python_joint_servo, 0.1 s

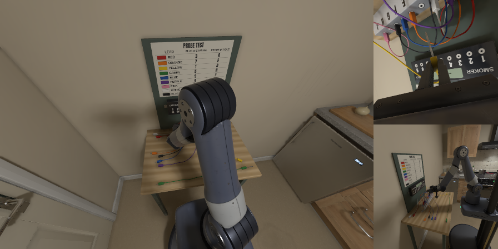R joints -24 34 112 -112 47 -37, 561 61 1067, 83 -37 -41, 39 92 -4, 12. Torso joints 581. Base. Head -8 45. Camera 21 143 1609, 70 -10 -71, -14 -99 0
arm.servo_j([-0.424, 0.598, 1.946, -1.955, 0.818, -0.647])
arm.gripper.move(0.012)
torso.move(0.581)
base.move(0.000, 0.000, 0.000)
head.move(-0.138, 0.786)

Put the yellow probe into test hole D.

arm.servo_j([-0.316, 0.711, 1.989, -2.399, 0.877, -0.327])
arm.gripper.move(0.000)
head.move(-0.137, 0.787)
